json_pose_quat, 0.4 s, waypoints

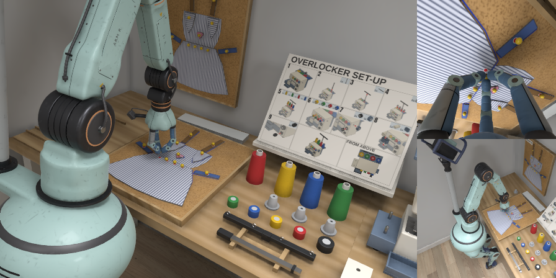R 315 28 39, 5 2 -100, 100 -3 5, 4, tips 0 -10 146, 9 5 146, -9 4 146. Base. Camera -525 -574 668, 78 40 -49, 50 -86 9
{"arm": {"position": [0.315, 0.028, 0.039], "rotation": [0.011, 0.717, 0.696, 0.026], "gripper": 0.004, "thumb": [0.000, -0.010, 0.146], "index": [0.009, 0.005, 0.146], "middle": [-0.009, 0.004, 0.146]}, "base": [0.000, 0.000, 0.000]}

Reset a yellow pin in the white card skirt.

{"arm": {"rotation": [0.014, 0.717, 0.696, 0.028], "gripper": 0.028, "thumb": [0.000, 0.015, 0.129], "index": [-0.022, -0.013, 0.119], "middle": [0.022, -0.014, 0.118]}, "base": [-0.001, 0.000, 0.000]}
